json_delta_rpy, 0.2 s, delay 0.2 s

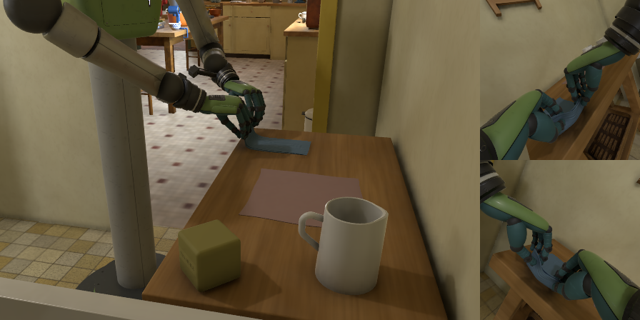R 486 38 824, 22 40 -89, 66 61 44, 0, tips 15 37 126, 22 52 126, 4 52 126, -13 47 121, -27 49 110. L 453 100 824, 41 -21 -89, -90 6 -43, 0, tips 15 -46 121, 19 -60 125, 4 -60 125, -13 -55 122, -27 -57 109. Camera 1149 -761 1183, -59 71 -39, 77 64 0

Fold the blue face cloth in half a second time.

{"right": {"position": {"x": 12.3, "y": 5.1, "z": 10.6}, "rotation": {"roll": -1.5, "pitch": 2.7, "yaw": -1.2}}, "left": {"position": {"x": 12.2, "y": 5.2, "z": 10.2}, "rotation": {"roll": -1.4, "pitch": 3.1, "yaw": -1.0}, "index": {"index_x": 0.3, "index_y": 1.0, "index_z": -0.2}}}
